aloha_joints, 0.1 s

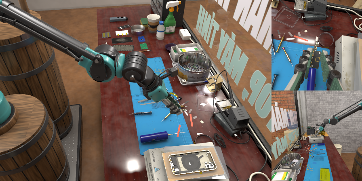R joints -73 29 120 10 54 -18, 418 745 179, 4 61 -79, 100 -6 0, 20. Camera 954 514 802, -72 10 -69, 15 99 0
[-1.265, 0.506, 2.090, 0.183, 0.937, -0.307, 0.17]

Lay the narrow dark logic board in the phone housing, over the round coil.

[-1.186, 0.521, 2.067, 0.245, 0.957, -0.414, 0.12]
